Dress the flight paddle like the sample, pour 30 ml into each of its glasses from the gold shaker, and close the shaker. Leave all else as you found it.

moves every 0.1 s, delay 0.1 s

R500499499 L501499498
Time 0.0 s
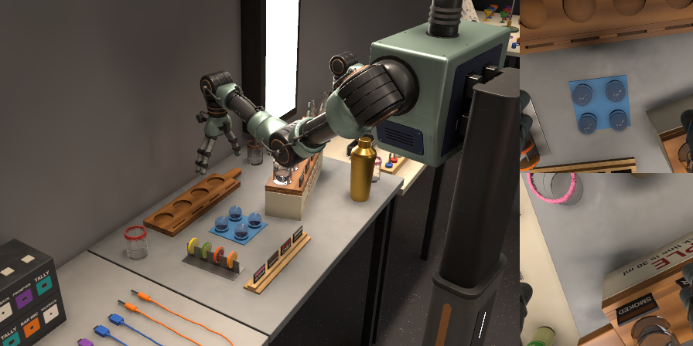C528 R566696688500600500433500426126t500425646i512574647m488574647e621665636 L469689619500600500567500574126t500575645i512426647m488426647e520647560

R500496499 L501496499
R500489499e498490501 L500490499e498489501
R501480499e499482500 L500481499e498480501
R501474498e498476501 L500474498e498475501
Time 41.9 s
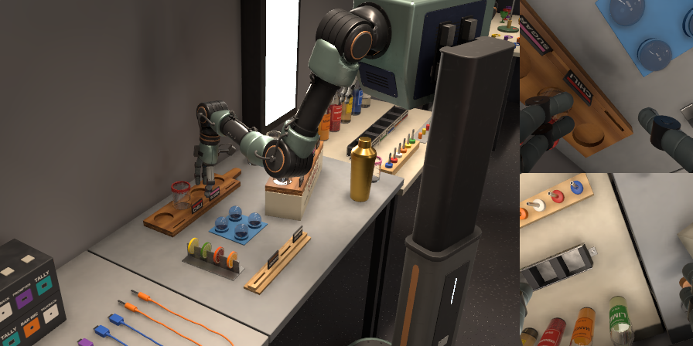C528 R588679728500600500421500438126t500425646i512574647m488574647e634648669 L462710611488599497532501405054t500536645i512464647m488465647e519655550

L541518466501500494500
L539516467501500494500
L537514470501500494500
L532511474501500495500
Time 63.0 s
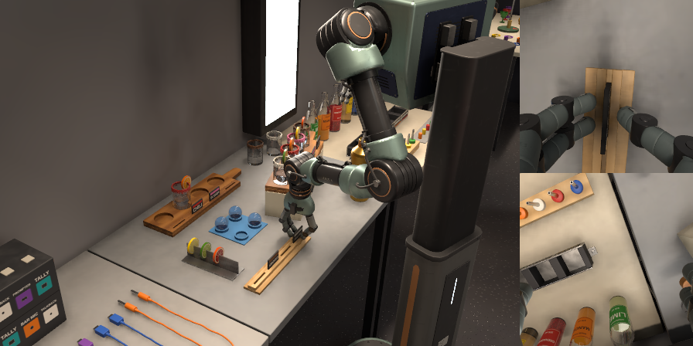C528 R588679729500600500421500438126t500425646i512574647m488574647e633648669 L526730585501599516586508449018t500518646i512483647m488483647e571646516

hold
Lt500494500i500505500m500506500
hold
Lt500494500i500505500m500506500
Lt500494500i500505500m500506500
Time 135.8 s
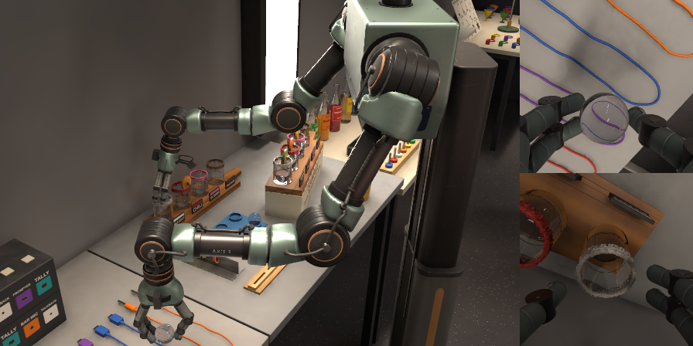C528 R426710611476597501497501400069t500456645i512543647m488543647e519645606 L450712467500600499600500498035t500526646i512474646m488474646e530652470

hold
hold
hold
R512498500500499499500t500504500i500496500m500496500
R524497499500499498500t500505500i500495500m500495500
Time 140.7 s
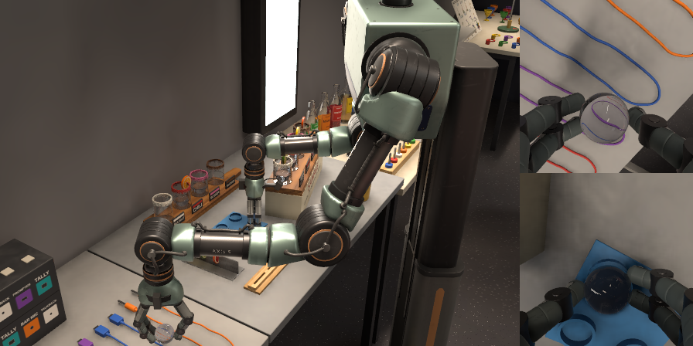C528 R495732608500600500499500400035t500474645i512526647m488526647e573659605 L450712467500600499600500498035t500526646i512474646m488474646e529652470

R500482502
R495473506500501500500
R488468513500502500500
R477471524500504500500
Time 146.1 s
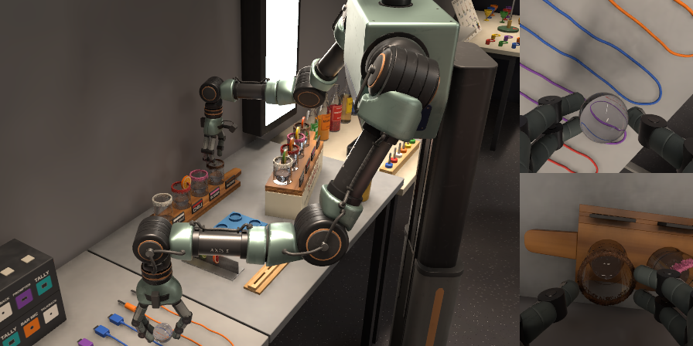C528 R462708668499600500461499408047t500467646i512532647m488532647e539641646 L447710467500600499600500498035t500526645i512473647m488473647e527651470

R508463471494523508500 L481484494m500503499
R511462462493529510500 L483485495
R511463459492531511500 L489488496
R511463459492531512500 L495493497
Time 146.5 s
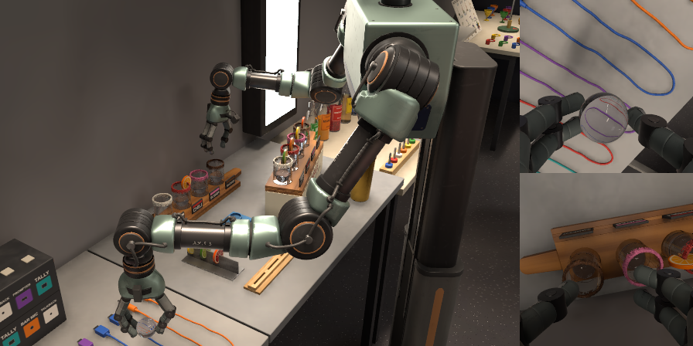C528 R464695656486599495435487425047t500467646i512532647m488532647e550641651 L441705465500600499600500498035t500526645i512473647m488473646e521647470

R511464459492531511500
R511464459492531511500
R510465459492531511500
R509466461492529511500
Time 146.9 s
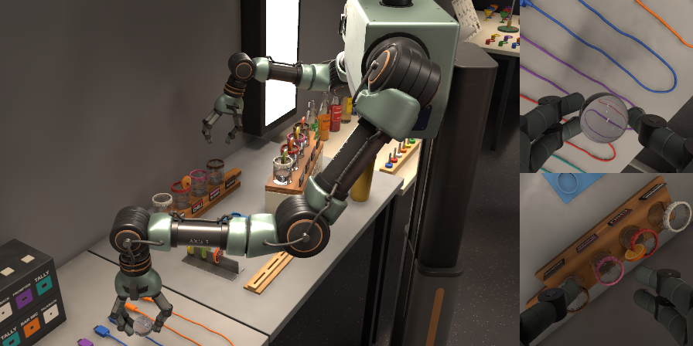C528 R468680639467594495413468462047t500467646i512532647m488532647e563638657 L440704464500600499600500498035t500526645i512473647m488473646e519646469

R508468462492528510500
R507474471494522508500
R505482480496516505500
R504490490498509503500
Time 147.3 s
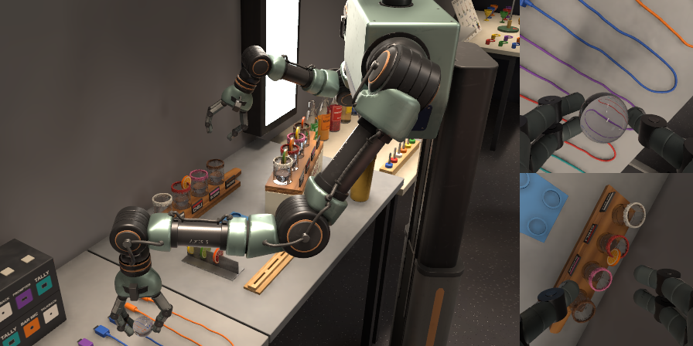C528 R471667624454589501411454500047t500467646i512532647m488532647e567645648 L440704464500600499600500498035t500526645i512473647m488473646e519646469

R502496497499503501500
hold
R501500501
hold
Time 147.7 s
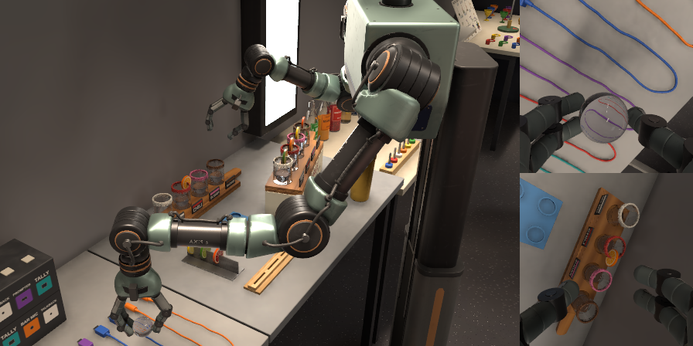C528 R471666624453588502412453503047t500467646i512532647m488532647e567646647 L440704464500600499600500498035t500526645i512473647m488473646e519646469

hold
hold
L501500499
hold
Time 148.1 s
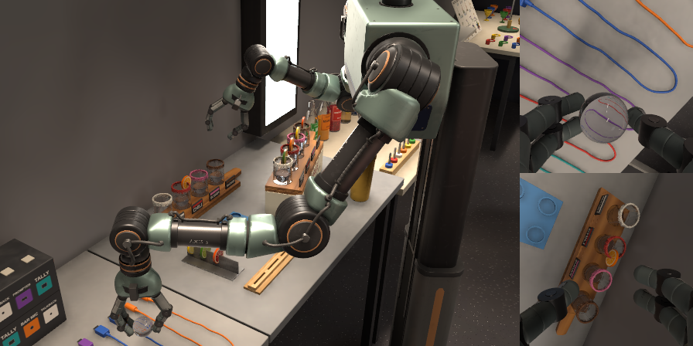C528 R471666624453588502412453503047t500467646i512532647m488532647e567646647 L440704464500600499600500498035t500526645i512473647m488473646e519646470

hold
hold
B500497497
B501488487
B501475472
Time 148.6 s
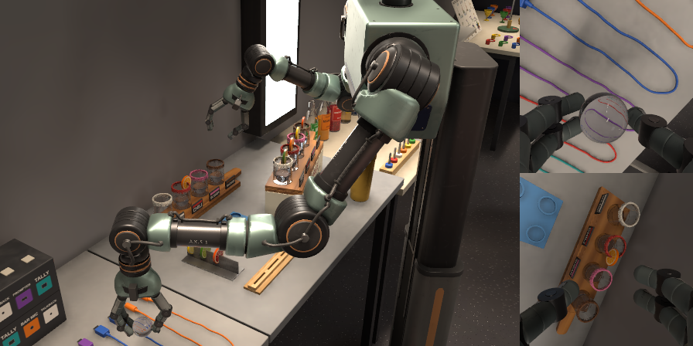C528 R472666626453588503412453504047t500467646i512532647m488532647e569646649 L439705467500600499600500496035t500526645i512473647m488473646e518646472

B501463457
L502496508 B500452444
B500443435
B500437429
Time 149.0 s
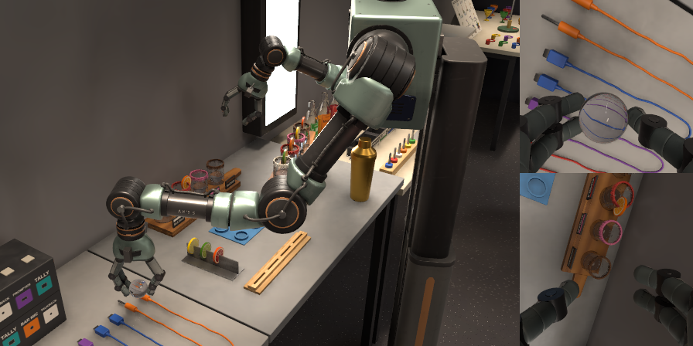C528 R484666655454588509413453515047t500467646i512532647m488532647e580646663 L430705502500600499599500483035t500526645i512473647m488473646e512646491

B500435426
B499435425
B499439429
B499444434
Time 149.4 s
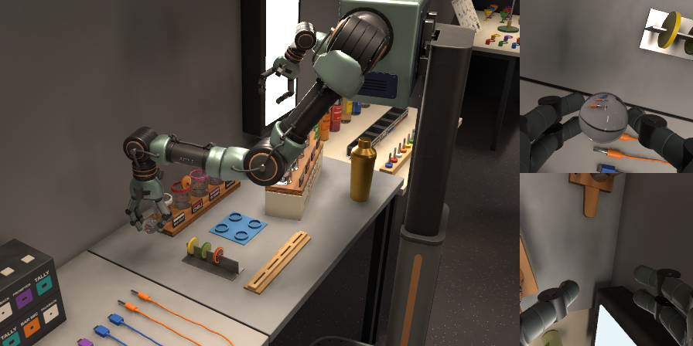C528 R517666707457588519419453536047t500467646i512532647m488532647e616646692 L428704571500600499592500460035t500526645i512473647m488473646e505646545

B500454446
L499500497501500500500 B500463457
L498500495 B501474470
B501488486
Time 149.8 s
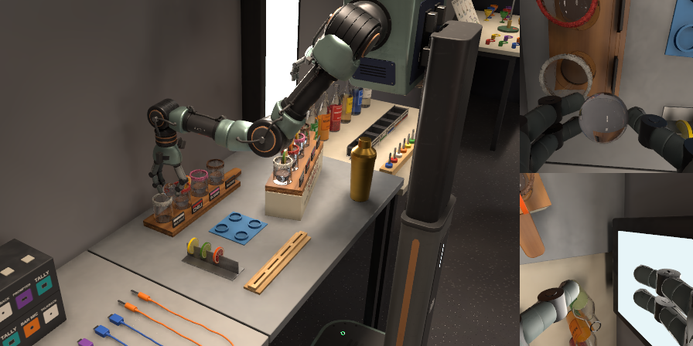C528 R541667731460588524425453546047t500467646i512532647m488532647e635646702 L435704607499600499586500449035t500526645i512473647m488473646e506646571

hold
hold
hold
hold
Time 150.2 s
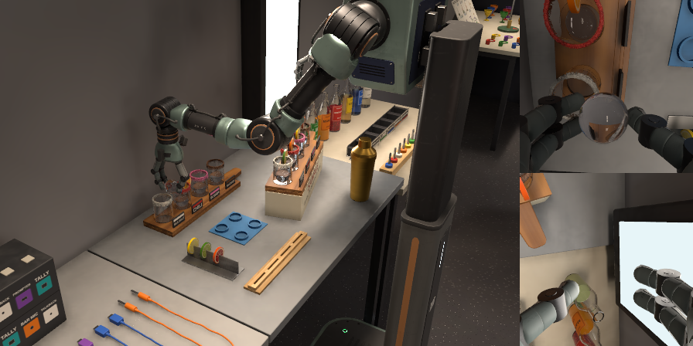C528 R540666729460588525425453546047t500467646i512532647m488532647e636646702 L434705606500600499586500448035t500526645i512473647m488473646e506646572

hold
hold
hold
hold
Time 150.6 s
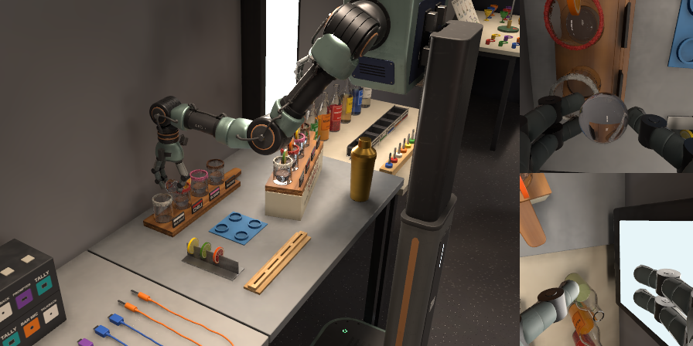C528 R541667731460588525425453546047t500467646i512532647m488532647e636646703 L435704608500600499585500448035t500526645i512473647m488473646e506646572

hold
hold
L494499502
L488500505
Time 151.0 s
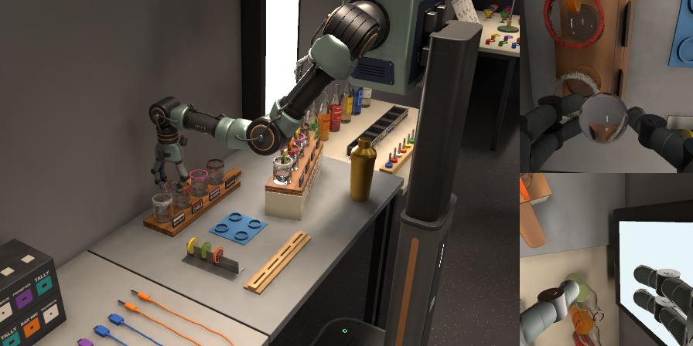C528 R541666730460588525425453546047t500467646i512532647m488532647e636646703 L433704608500600499586500448035t500526645i512473647m488473646e505645573

L484500506501500500500
L485501505
L487500503
L492500502
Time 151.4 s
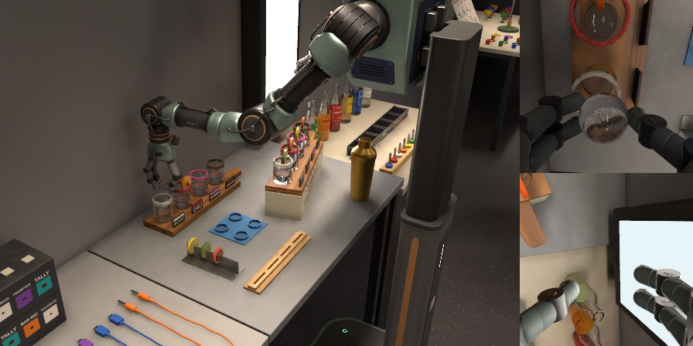C528 R541666731460588525425453546047t500467646i512532647m488532647e636646703 L427705610500600500586500448035t500526645i512473647m488473646e500641576

L496499501
hold
hold
hold
hold
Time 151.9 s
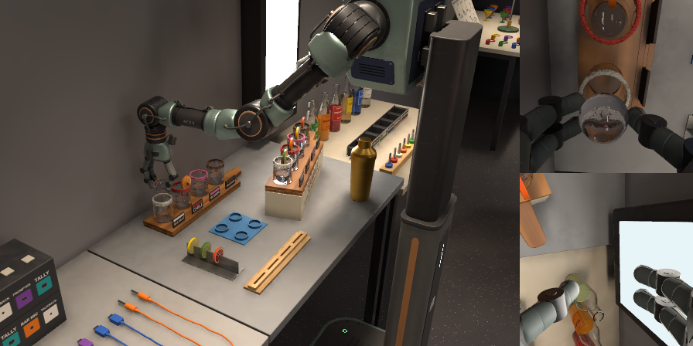C528 R541666730460588525425453546047t500467646i512532647m488532647e636646703 L426705611500600500586500448035t500526645i512473647m488473646e498639578

hold
L501508499
L501517499
L501518499
L501512499
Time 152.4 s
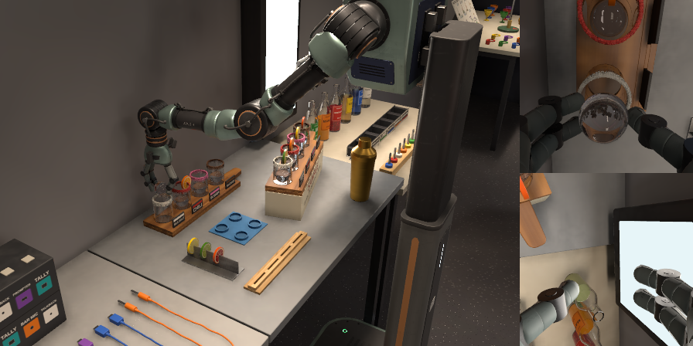C528 R541666730460588525425453546047t500467646i512532647m488532647e636646703 L426710611500600500586500448035t500526645i512473647m488473646e498638579

L501506499
hold
hold
hold
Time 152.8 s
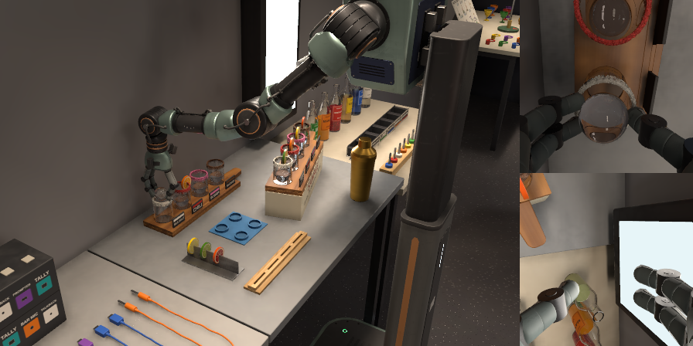C528 R541666730460588525425453546047t500467646i512532647m488532647e636646703 L425713611500600500586500448035t500526645i512473647m488473646e497638579

hold
Lt500497499m500502500
Lt500499500i500501500m500501500
Lt500501500i500499500m500499500
Lt500502500i500498500m500498500
Lt500503500i500496500m500496500
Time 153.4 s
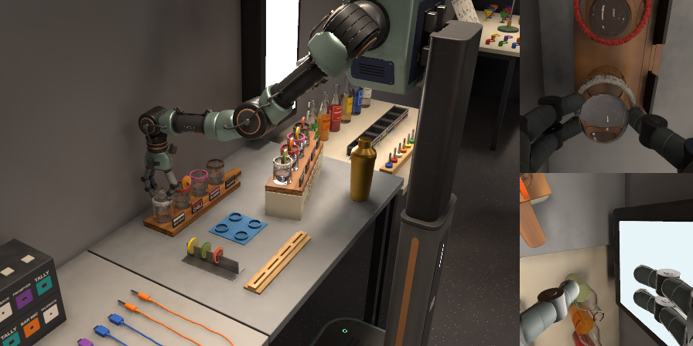C528 R541666730460588525425453546047t500467646i512532647m488532647e636646703 L426713611500600500586500448037t500527646i512473647m488473646e497638579

Lt500504500i500495500m500495500
Lt500505500i500497500m500497500
hold
hold
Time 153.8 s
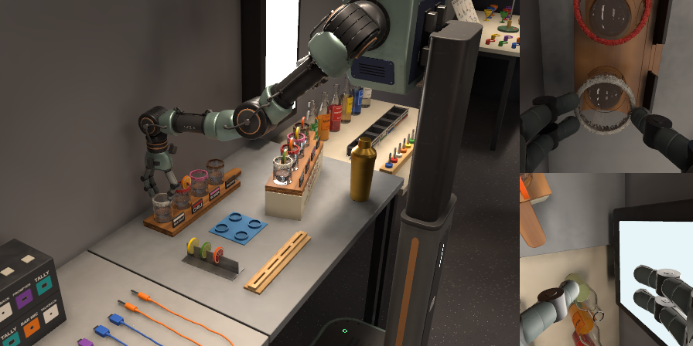C528 R541666730460588525425453546047t500467646i512532647m488532647e636646703 L426713611500600500586500448046t500532646i512468647m488468647e497638579

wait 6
L501499500
hold
hold
hold
L504488495t500491500i500509500m500508500
L508479489t500488500i500513500m500512500
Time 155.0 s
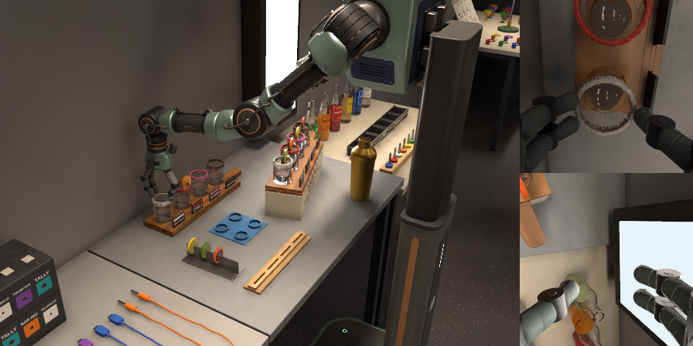C528 R541666730460588525425453546047t500467646i512532647m488532647e636646703 L426712611500600500586500448047t500533646i512468647m488469647e497638579

L518485474501500501500t500488500i500512500m500512500
L529498461501499501500t500497499i500503499m500502499
L535505453501499501500t500493498i500505498m500505499
L536506452501499501500t500498500i500502500m500501500
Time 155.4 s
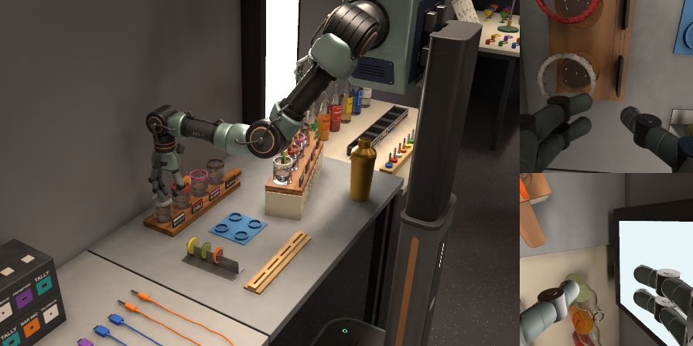C528 R541666730460588525425453546047t500467646i512532647m488532647e636646703 L436708597498600501586502449024t500521645i512480646m488479646e509649562

L535507452501499502500t500496500i500504500m500504500
L535508452501499502500t500496499i500504499m500504499
L534507454501499501500t500499500i500501500m500501500
L534507455501499501500t500502501i500499501
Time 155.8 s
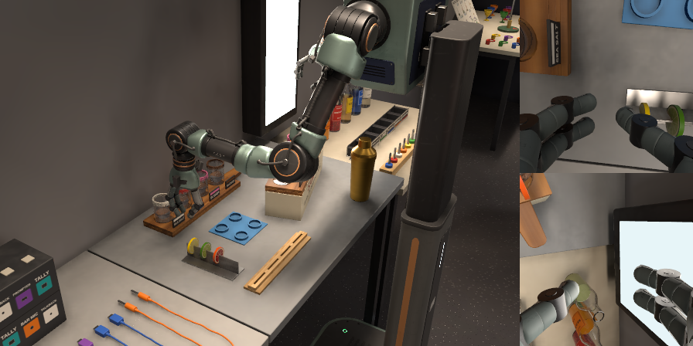C528 R541666730460588525425453546047t500467646i512532647m488532647e636646703 L451712577495600502587505450015t500516644i512484646m488483646e523650536

L530505461i500498501m500499501
L525504468501500501500
L517503477
L511502485
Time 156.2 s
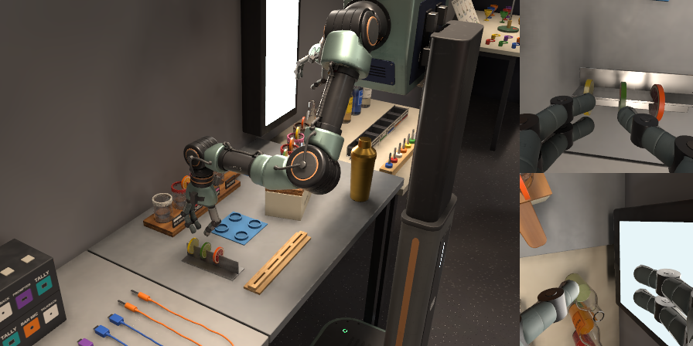C528 R541666730460588525425453546047t500467646i512532647m488532647e636646703 L461714563494600503587507450019t500519646i512482647m488482646e530642517

L505500493
hold
L501499500
hold
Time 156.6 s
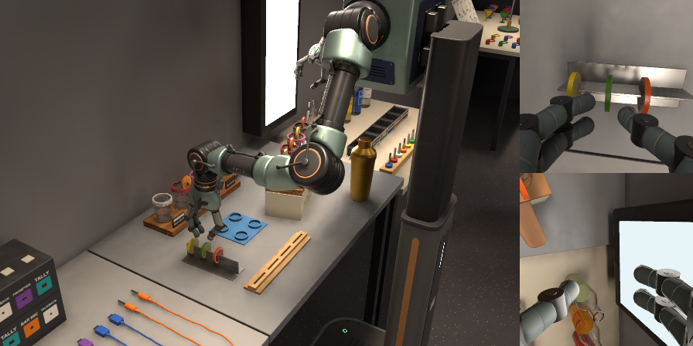C528 R541666730460588525425453546047t500467646i512532647m488532647e636646703 L462714562494600503587507450019t500519646i512482647m488482647e530641515

L502500500
L501508500
L500515501501500500500
L500519501
L501518500
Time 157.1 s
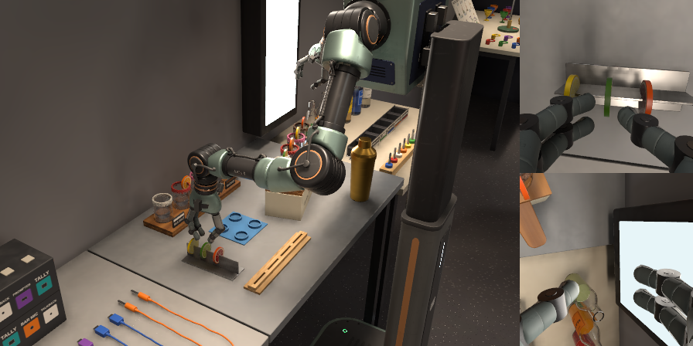C528 R541666730460588525425453546047t500467646i512532647m488532647e636646703 L462717562494600504587507451019t500519646i512482647m488482647e531642517

L501514500
L501509500
L501504499
hold
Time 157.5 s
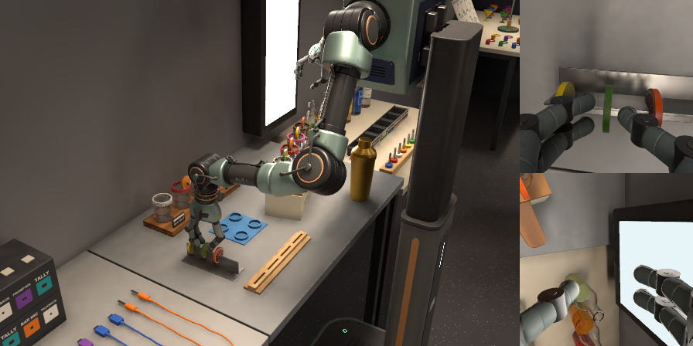C528 R541666730460588525425453546047t500467646i512532647m488532647e636646703 L462724562494600504587507450019t500519646i512482647m488482647e532645521

hold
Lt500496500i500504500m500504500
Lt500495500i500505500m500505500
Lt500495500i500505500m500505500
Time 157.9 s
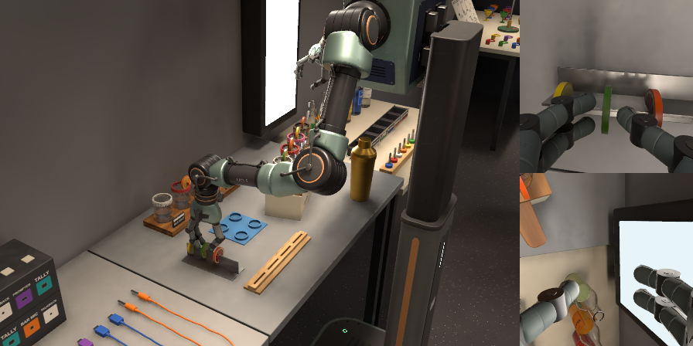C528 R541666730460588525425453546047t500467646i512532647m488532647e636646703 L462724562494600504587507451014t500516645i512485647m488485647e532645521

Lt500495500i500505500m500505500
Lt500495500i500505500m500505500
Lt500495500i500505500m500505500
Lt500495500i500506500m500505500
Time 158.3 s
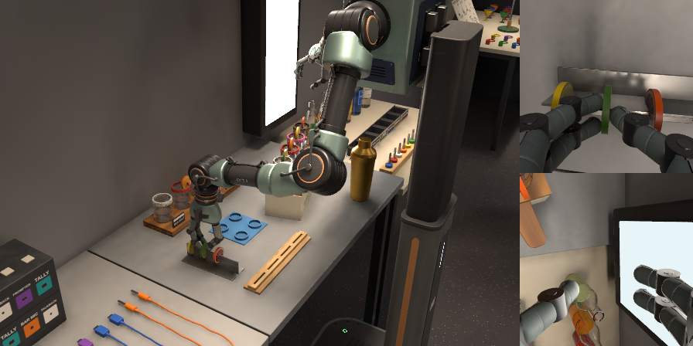C528 R541666730460588525425453546047t500467646i512532647m488532647e636646703 L462724562494600504587507451004t500511646i512490647m488490647e532645521

Lt500498499i500502499m500502499
Lt500495498i500504498m500504498
Lt500494496i500505497m500505497
hold
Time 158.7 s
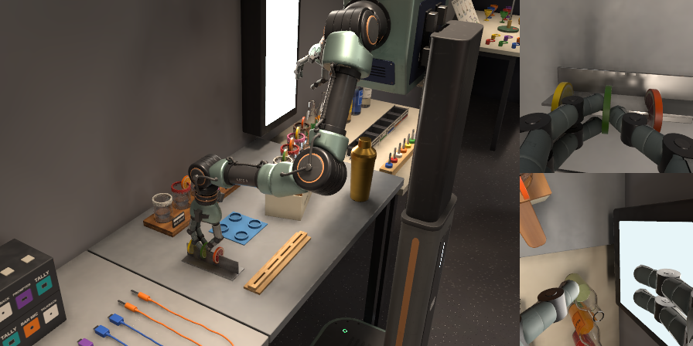C528 R541666730460588525425453546047t500467646i512532647m488532647e636646703 L462724562494600504587507451002t500510646i512491647m488491647e532645521

Lt500493497i500506498m500505498
hold
hold
L501491500
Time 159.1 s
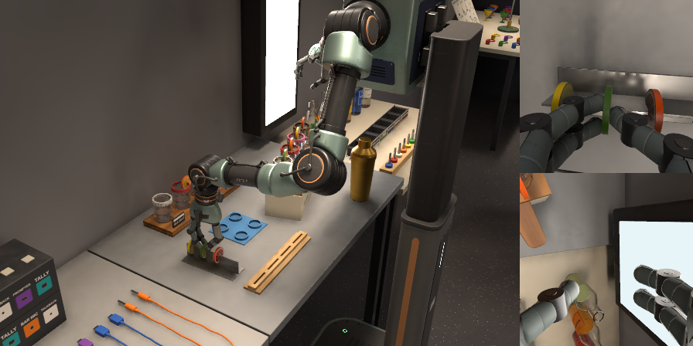C528 R541666730460588525425453546047t500467646i512532647m488532647e636646703 L462724562494600504587507451001t500510645i512491647m488491646e532645521

L501482500
L500476500
L499474504
L494473519
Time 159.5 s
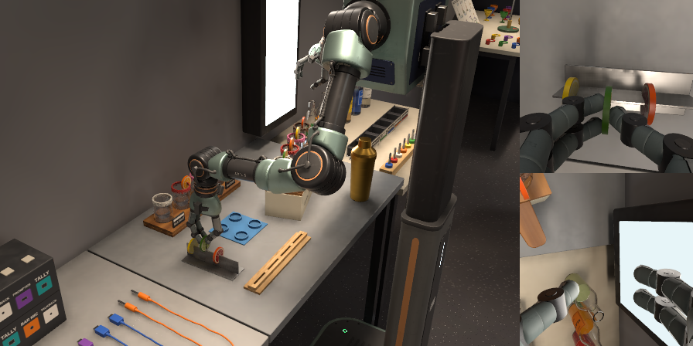C528 R541666730460588525425453546047t500467646i512532647m488532647e636646703 L462716563494600504587508450001t500510645i512491647m488491646e530642517

L489475534500501500500
L483479545
L479484547
L475486548
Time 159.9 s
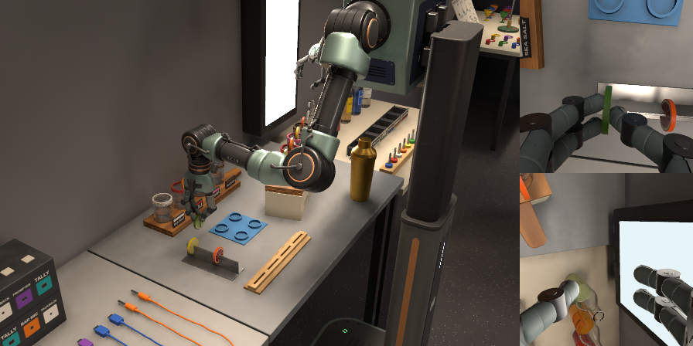C528 R541666730460588525425453546047t500467646i512532647m488532647e636646703 L456708577494600504586508450001t500510645i512491647m488491646e527647527

L472487546
L470487545500501501500
L470487544
L471488543500501500500
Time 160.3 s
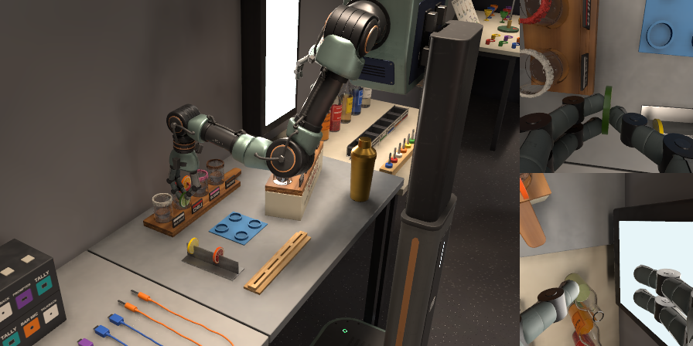C528 R541666730460588525425453546047t500467646i512532647m488532647e636646703 L442702598494600504586508449001t500510645i512491647m488491646e515652557

L470490543
L473497538
L478504531
L487510518500501501500
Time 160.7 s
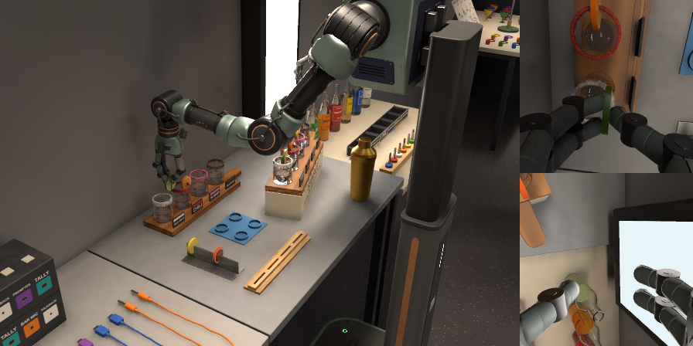C528 R541666731460588525425453546047t500467646i512532647m488532647e636646703 L431700614494600504586507449001t500510645i512491647m488491646e507646573

L495511506
L500508499
hold
hold
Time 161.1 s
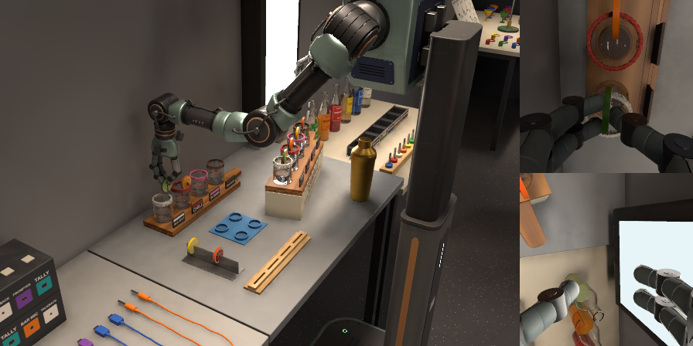C528 R541666730460588525425453546047t500467646i512532647m488532647e636646703 L429704617494600504585507448001t500510645i512491647m488491646e504643578

hold
L501500500500499500500
L501502500
L502502499500498500500
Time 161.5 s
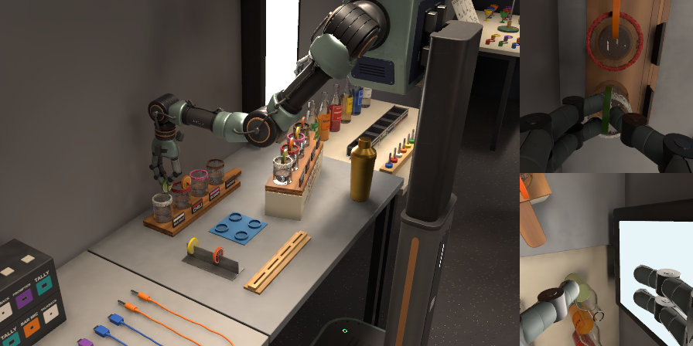C528 R541666731460588525425453546047t500467646i512532647m488532647e636646703 L429705617494600504585507449001t500510645i512491647m488491646e504643578

L502502499
L501505499
L501508499
L501508499
